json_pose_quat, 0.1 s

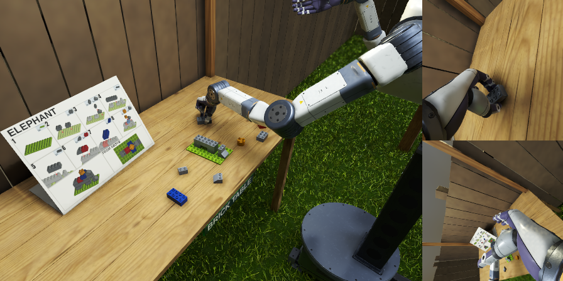R 499 -83 482, 17 98 7, 90 -12 -41, 96, tips 15 -12 123, 21 106 124, 4 106 125, -13 107 122, -28 104 102. L 695 293 19, 18 23 -96, -79 61 0, 34, tips 15 -22 124, 24 -70 126, 6 -71 126, -10 -40 66, -21 -39 59. Base. Camera -49 1059 735, 53 -58 -62, -73 -68 0
{"right": {"position": [0.499, -0.083, 0.482], "rotation": [0.579, -0.602, -0.322, -0.446], "gripper": 0.096, "thumb": [0.015, -0.012, 0.123], "index": [0.021, 0.106, 0.124], "middle": [0.004, 0.106, 0.125], "ring": [-0.013, 0.107, 0.122], "little": [-0.028, 0.104, 0.102]}, "left": {"position": [0.695, 0.293, 0.019], "rotation": [0.132, -0.435, 0.888, 0.062], "gripper": 0.034, "thumb": [0.015, -0.022, 0.124], "index": [0.024, -0.070, 0.126], "middle": [0.006, -0.071, 0.126], "ring": [-0.010, -0.040, 0.066], "little": [-0.021, -0.039, 0.059]}, "base": [0.000, 0.000, 0.000]}

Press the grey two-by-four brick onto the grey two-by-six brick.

{"right": {"position": [0.498, -0.083, 0.482]}, "left": {"position": [0.695, 0.294, 0.019], "rotation": [0.133, -0.435, 0.888, 0.062], "gripper": 0.014, "thumb": [0.015, -0.026, 0.124], "index": [0.024, -0.063, 0.126], "middle": [0.006, -0.065, 0.126], "ring": [-0.010, -0.040, 0.065]}}
